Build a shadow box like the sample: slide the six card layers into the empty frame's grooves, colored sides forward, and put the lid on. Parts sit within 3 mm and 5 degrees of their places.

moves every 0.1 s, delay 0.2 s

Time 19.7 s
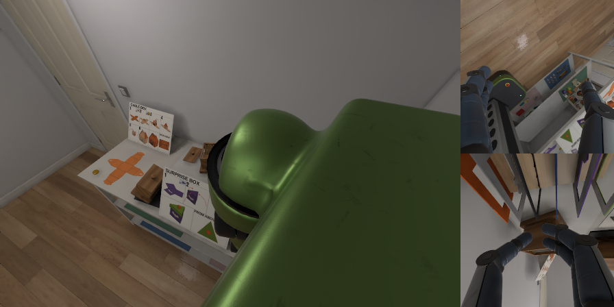C546 R513692420454582534449507414014t500484645i512515646m488515646e513657301 L362696128479586546457450575126t500575645i512426647m488426647e438649153 E433546

R507506485488488502500
R505502490493492502500
hold
hold
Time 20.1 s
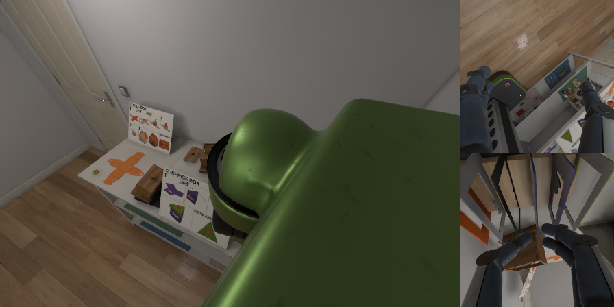C546 R516696413447585508465487407014t500484645i512515646m488515646e517655309 L362696128479586546457450575126t500575645i512426647m488426647e438649153 E433546

R501500499
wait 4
R500500499500499500500
R499500499
hold
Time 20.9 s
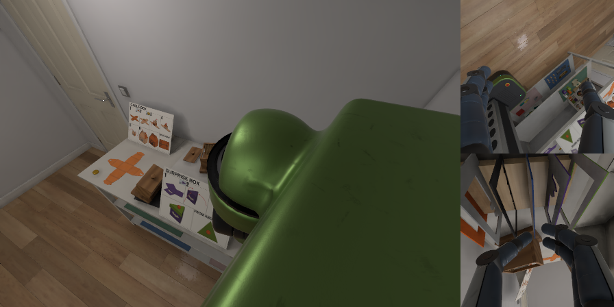C546 R516696412447585507466486407014t500484645i512515646m488515646e517655310 L362696128479586546457450575126t500575645i512426647m488426647e438649153 E433546

hold
hold
L501499500
Re500496500 L501495500e500496500
Re500491499 L501490500e500491500
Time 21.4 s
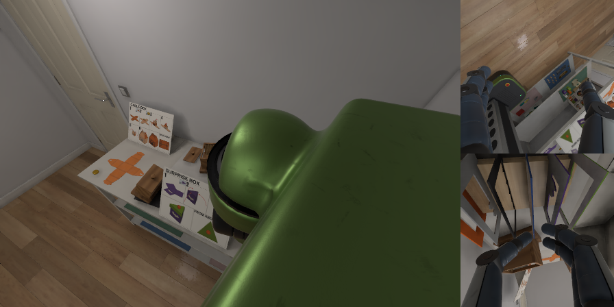C546 R516697412447585506467486407014t500484645i512515646m488515646e517655310 L362696128479586546457450575126t500575645i512426647m488426647e438649153 E433546

Re500487499 L501487499e500486500
Re500487499 L501487499e500486500
L501490499e500490500
hold
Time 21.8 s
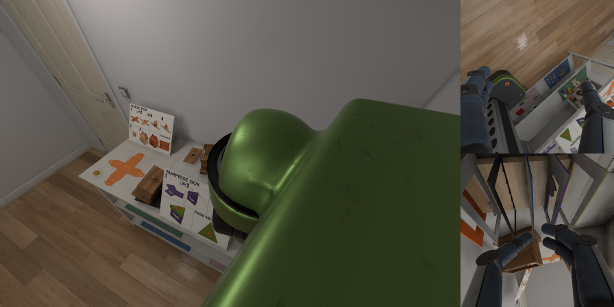C546 R516700412447585506467486407014t500484645i512515646m488515646e517655309 L362696128479586546457450575126t500575645i512426647m488426647e438649153 E433546

L501498500
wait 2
R502500499
R503501498500501500500
R504506498
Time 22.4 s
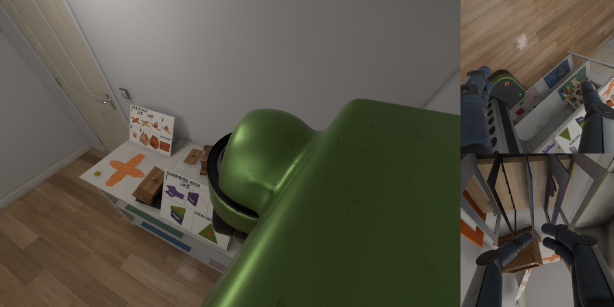C546 R516702412447585506467486407014t500484645i512515646m488515646e517655309 L362696128479586546457450575126t500575645i512426647m488426647e438649153 E433546

R503512498
R502518498
R502520498
R501517498
